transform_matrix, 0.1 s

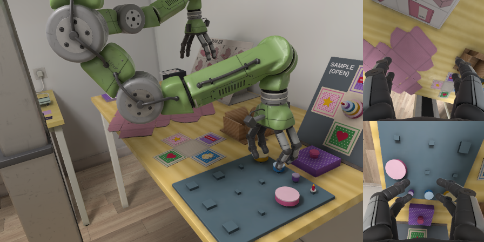R 419 -321 88, 0 1 -100, -11 99 1, 54, tips 19 -35 147, 18 35 146, -18 35 147, -18 -35 147. L 575 272 249, 0 0 -100, 31 -95 0, 126, tips 18 74 147, 18 -74 147, -18 -74 147, -18 74 147. Base. Camera -49 -779 476, 40 83 -39, 87 -48 -10
right matrix: -0.994 -0.106 0.000 0.419 -0.106 0.994 0.008 -0.321 -0.001 0.008 -1.000 0.088; gripper: 0.054; thumb: 0.019 -0.035 0.147; index: 0.018 0.035 0.146; middle: -0.018 0.035 0.147; ring: -0.018 -0.035 0.147
left matrix: 0.951 0.308 0.002 0.575 0.308 -0.951 0.001 0.272 0.002 -0.001 -1.000 0.249; gripper: 0.126; thumb: 0.018 0.074 0.147; index: 0.018 -0.074 0.147; middle: -0.018 -0.074 0.147; ring: -0.018 0.074 0.147
base: 0.000 0.000 0.000

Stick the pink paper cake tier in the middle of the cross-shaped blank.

right matrix: -0.992 -0.123 0.004 0.400 -0.123 0.992 -0.003 -0.369 -0.004 -0.003 -1.000 0.082
left matrix: 0.951 0.308 0.001 0.575 0.308 -0.951 0.002 0.272 0.002 -0.001 -1.000 0.249
